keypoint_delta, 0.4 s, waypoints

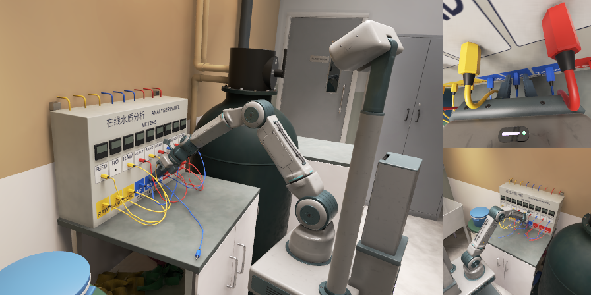R -263 520 1252, -68 73 3, 37 30 88, 25. Base. Camera 605, 2 28 96, 100 -7 0

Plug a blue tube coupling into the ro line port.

R551441493507508504502500508 B500500501
